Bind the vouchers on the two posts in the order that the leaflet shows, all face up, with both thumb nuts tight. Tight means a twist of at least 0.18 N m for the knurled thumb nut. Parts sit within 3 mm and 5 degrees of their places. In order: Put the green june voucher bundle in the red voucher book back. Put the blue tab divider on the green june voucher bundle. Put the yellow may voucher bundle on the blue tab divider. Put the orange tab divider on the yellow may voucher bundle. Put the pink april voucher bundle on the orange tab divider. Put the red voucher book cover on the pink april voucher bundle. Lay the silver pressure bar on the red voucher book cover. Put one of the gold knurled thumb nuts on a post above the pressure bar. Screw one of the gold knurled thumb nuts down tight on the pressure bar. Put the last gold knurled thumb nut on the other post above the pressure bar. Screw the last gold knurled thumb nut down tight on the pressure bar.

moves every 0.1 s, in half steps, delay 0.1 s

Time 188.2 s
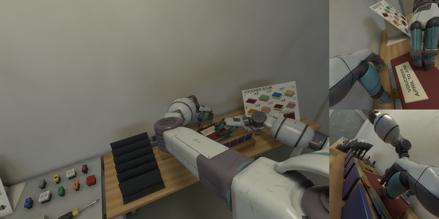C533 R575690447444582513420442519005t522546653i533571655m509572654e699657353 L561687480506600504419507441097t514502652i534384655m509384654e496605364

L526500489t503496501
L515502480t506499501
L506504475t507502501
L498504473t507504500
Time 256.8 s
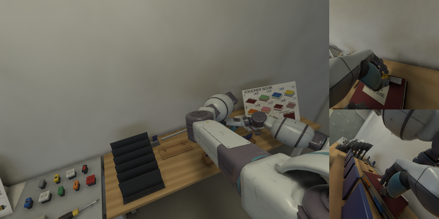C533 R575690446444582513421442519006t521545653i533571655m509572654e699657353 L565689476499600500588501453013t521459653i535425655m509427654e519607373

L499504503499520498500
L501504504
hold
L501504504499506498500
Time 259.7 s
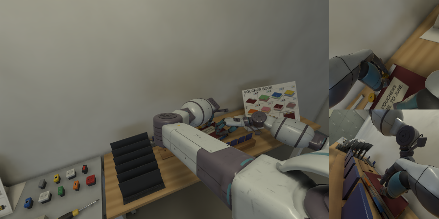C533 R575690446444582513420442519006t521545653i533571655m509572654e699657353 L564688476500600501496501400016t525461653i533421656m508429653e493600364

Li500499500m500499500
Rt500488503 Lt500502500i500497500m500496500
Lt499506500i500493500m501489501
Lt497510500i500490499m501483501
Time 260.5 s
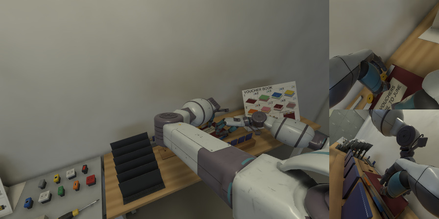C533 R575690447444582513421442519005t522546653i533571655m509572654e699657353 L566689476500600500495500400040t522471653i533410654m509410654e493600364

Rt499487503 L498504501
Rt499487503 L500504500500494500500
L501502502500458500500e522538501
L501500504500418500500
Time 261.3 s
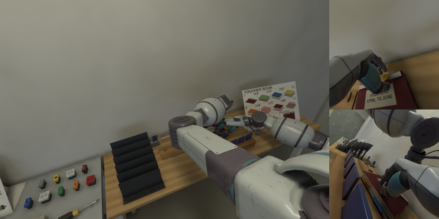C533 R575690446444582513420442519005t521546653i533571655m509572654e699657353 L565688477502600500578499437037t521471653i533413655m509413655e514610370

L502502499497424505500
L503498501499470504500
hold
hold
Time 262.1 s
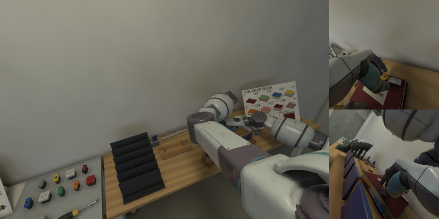C533 R575690446444582513421442519006t521545653i533571655m509572654e699657353 L566689477500600500594500467029t522467653i533417655m509417655e527610374

Lt500495500i500505500m500506500
Lt500495500i501505500m500506500
Lt500495500i500505500m500506500
Lt500498500i500505500m500506500
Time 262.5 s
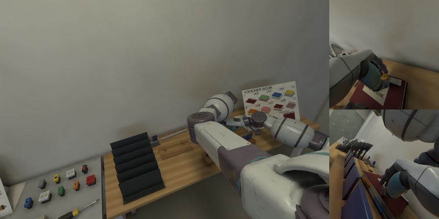C533 R575690446444582513420442519006t521545653i533571655m509572654e699657353 L565689477500600500594500467018t522462654i534422655m509424655e528610374

Lt500501500i500503500m500501500
Lt501488496i499505498m500505497
Lt502476492i498510496m499509495
Lt503468488i498514495m499514493
Lt503470489i498514495
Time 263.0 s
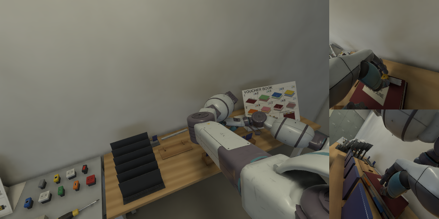C533 R575690446444582513421442519006t521545653i533571655m509572654e699657353 L566689477500600500594500467014t522459653i533424654m509425654e528610374

hold
Lt503472489
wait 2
L499502503500534500500e455490492
L499504503498564501500
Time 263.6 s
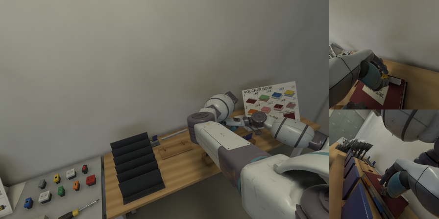C533 R575690447444582513421442519006t521546653i533571655m509572654e699657353 L566689477499600500591500458013t522458653i534425654m508426654e524610374

L498504501499550498500
hold
hold
Rt500487503 Lt497472489m500510495
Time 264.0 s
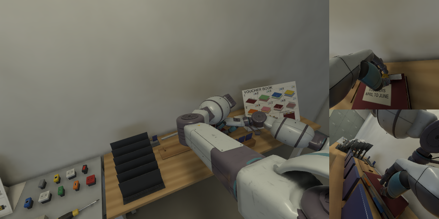C533 R575690446444582513420442519006t521545653i533571655m509572654e699657353 L565689476500600500580500439012t526458653i534424654m508428653e516609371

L501502504500506500500
L499504504498536501500
L501504504498564501500e433484482
L501504502499550498500
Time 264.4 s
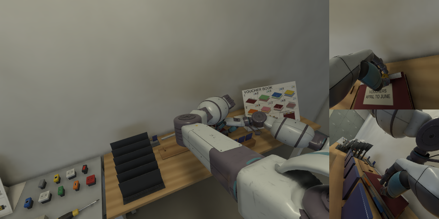C533 R575690446444582513421442519006t521545653i533571655m509572654e699657353 L565689476499600500563500422012t526458653i534424654m508427653e509607369

Lt496473490i497515495
hold
hold
L501504504500538500500t495473489
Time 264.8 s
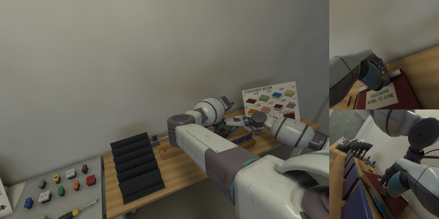C533 R575690446444582513420442519006t521546653i533571655m509572654e699657353 L565689476500600500556500417012t526458653i533423655m508427653e506607369

L501504502498568501500e442484479
L501504502499550498500
L501504502499520498500t494473489m500510496
hold
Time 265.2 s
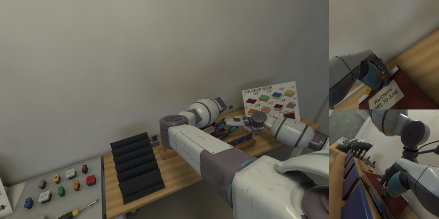C533 R575690446444582513420442519006t521545653i533571655m509572654e699657353 L565689476499600500527500404012t526458653i533423655m508427653e498605366

hold
L501506502497538499500t493473489i498516494
Rt500486502 L501506502497568499500e461482485
L501504502499550498500
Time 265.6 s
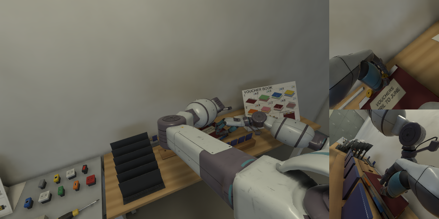C533 R575690446444582513421442519006t521545653i533571655m509572654e699657353 L565689476499600500504500400013t526458653i533422655m508428653e494603364

L503506501499520498500t491473489i498518494
hold
Lt488473489m500507497
Lt496481493i499515495m500505497
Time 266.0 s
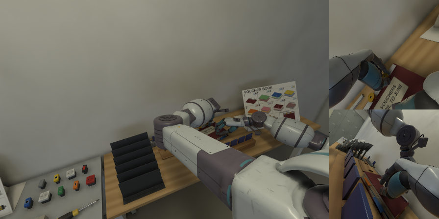C533 R575690446444582513420442519006t521545652i533571655m509572654e699657353 L565689476499600501497501400013t528458653i533421655m508429653e493602363

Lt496493498i500505499m500502499
Rt500487503 L505506503t500501500i500499500m501500500
Lm500499500
Lt499501500i500498500m500499500
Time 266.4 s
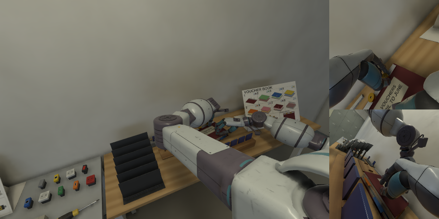C533 R575690446444582513420442519006t521545652i533571655m509572654e699657353 L565689476499600500496500400015t529460653i533421655m508428653e493602364

Lm500498500
Lt499503500i500496500m500496500
Lt496507500i500493500m501488501
Rt500488503 Lt494511500i500489500m501483502
Lt494508500i501492499m502484501
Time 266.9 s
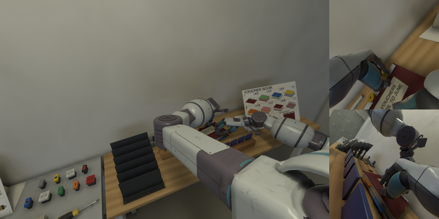C533 R575690446444582513420442519006t521545653i533571655m509572654e699657353 L565689476500600500495500400026t527465653i533415655m508421653e493602364

Lt496504500i501498500m501494501
Li501503500m500501500
L498502501i500504500
Li500503500
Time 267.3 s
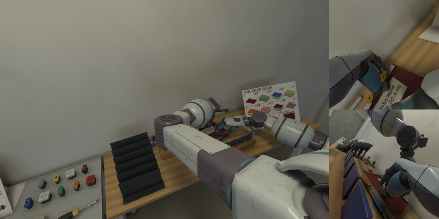C533 R575690447444582513421442519006t522546653i533571655m509572654e699657353 L566689476500600500495500400039t522471653i534411655m509412654e493602364

Rt500487503 L501502502500494500500m500501500
L501502502500458500500e523538499
L503502501500418500500
L503502501501396502500
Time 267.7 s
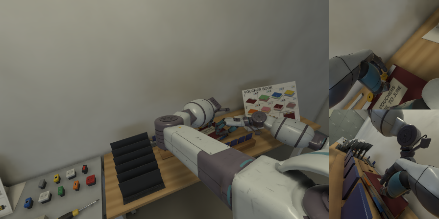C533 R575690447444582513420442519006t522545653i533571655m509572654e699657353 L565689476501600499516499401037t522471653i534413655m509413654e498608364

L504496505503388503500e605522537
Rt500487503 L506498504501386504500
Rt499487503 L503498503500388506500e638500543
L502500499500424506500
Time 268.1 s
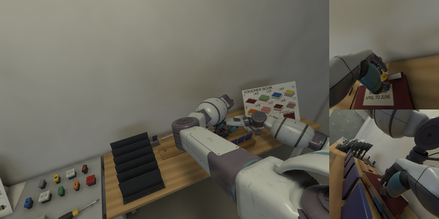C533 R575690447444582513420442519006t522546653i533571655m509572654e699657353 L566688477502600500584498446037t522471653i534414655m509414654e522612372

L503498501500470506500
hold
Rt499485503
Li500502500m500501500
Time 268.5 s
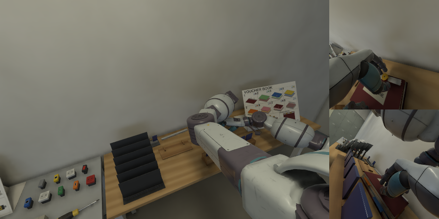C533 R575690446444582513420442519005t521546654i533571655m509572654e699657353 L566688477500600500594500467037t522471653i534414655m509414654e528612374

Rt499486502 L501504504500500500500t500496500i500505500m500504500
L501506504i500506500m500505500
L499508503t500496500i500506500m500505500
Rt499485502 L498506501t499496500i500506500m500505500
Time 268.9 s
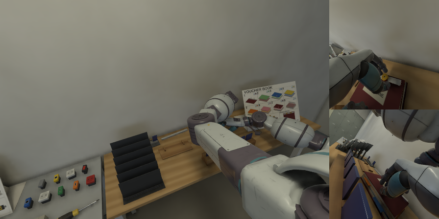C533 R575690446444582513420442519005t521546653i533571655m509572654e699657353 L566688477500600500594500467030t522468653i534418655m509417654e528612374

Lt499496500i500506500m500505500
Lt500496500i500506500m500505500
L501504502t500496500i500501500m500505500
Lt500496500m500505500
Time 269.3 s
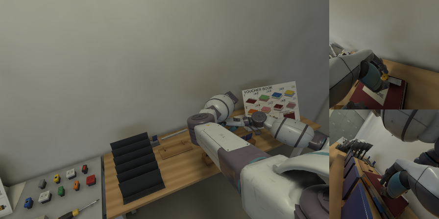C533 R575690447444582513420442519006t521545652i533571655m509572654e699657353 L565689477500600500595500467019t521463653i534424655m509423654e528612374

Lt500501500m500502500
Lt501492498i499508498m500503498
Rt499487503 Lt502481494i498514496m500508496
Lt503471489i497518494m499513493
Lm499513494
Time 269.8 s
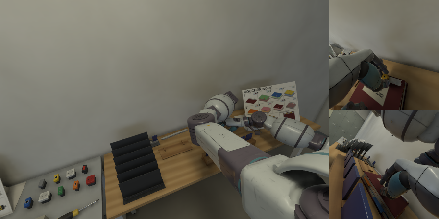C533 R575690446444582513420442519006t521545652i533571655m509572654e699657353 L565689477500600500594500467014t521460652i534426655m509426654e528612374

Lt503473490m499513494
Li497517494
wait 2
L501502502497536499500
Rt499487503 L500502500497566499500e416490482
L500502500499548498500
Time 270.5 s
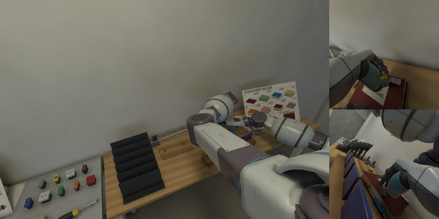C533 R575690447444582513421442519006t521546653i533571655m509572654e699657353 L566689477499600499587500451012t523459652i535427655m508427653e519611372

L501502502499518498500
hold
Rt500488503 Lt497473490m500509496
L503502501500506500500
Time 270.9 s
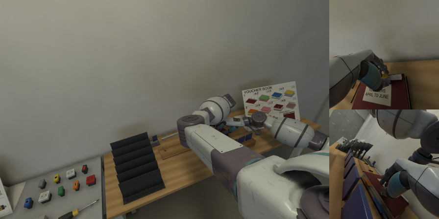C533 R575690446444582513420442519006t521545653i533571655m509572654e699657353 L565689476500600499580500439012t526459652i535426655m508428653e517611371

L501504502500538500500
L501504504499564498500e430488481
L501504502499548498500t495474490
L503504503499520498500
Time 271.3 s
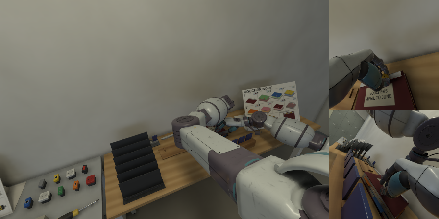C533 R575690446444582513420442519006t521546653i533571655m509572654e699657353 L565689476499600500559500420012t528459653i535425655m508429653e507609368

hold
Lt493474490i496519493
L503504503500508500500
L503504503499538498500t492474490
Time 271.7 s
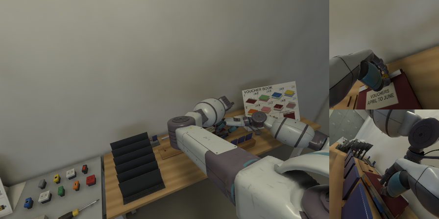C533 R575690446444582513420442519006t521546653i533571655m509572654e699657353 L565689476499600500557500418012t528459653i535425655m508429653e506609368

L503504503497564499500e445486480
L503504501499550498500
Rt500486502 Lt491474490m500508497
hold
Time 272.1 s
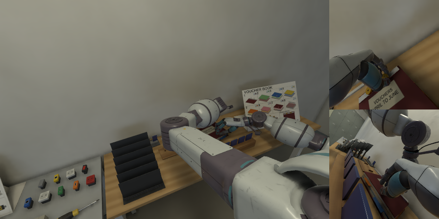C533 R575690446444582513420442519006t521546653i533571655m509572654e699657353 L565689476499600500529500404012t527459653i535425655m508429653e499607365

Lt490474490
L505504503498508501500
L503506501497538499500
L503506501497564499500e464484487
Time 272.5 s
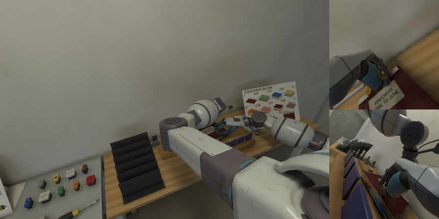C533 R575690446444582513420442519006t521545653i533571655m509572654e699657353 L565689476499600500522500403012t526459653i535425655m508429653e496606364

L502506499499550498500t490474489
L504506501t487473489i497519493m501506497
L506506500
Lt485473489m501504498
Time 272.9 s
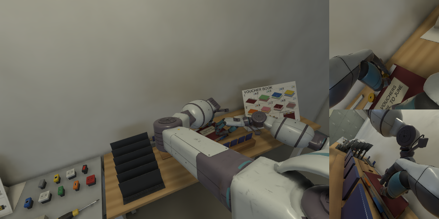C533 R575690446444582513420442519006t521545653i533571655m509572654e699657353 L565688476499600501497501400013t529460653i534423656m508431653e493605363

Rt500487503 L506506500497510499500t484473489i497522492
L508508499496534499500t498474490i496525491m500506497
L511508496494558500500t514479493i496522492m499509495e493472504
L513506494496546499500i496521493e496472508
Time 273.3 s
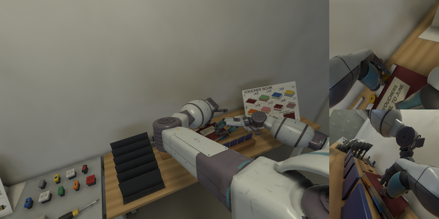C533 R575690447444582513420442519007t522545653i533571655m509572654e699657353 L564688477499600501487501401000t508447647i535423656m509432652e492604362

Rt497488502 L511506490497520497500t514486495e499490503
Rt496488502 Le497500499
L510508491
Rt496488502 Lt512487496i497520493
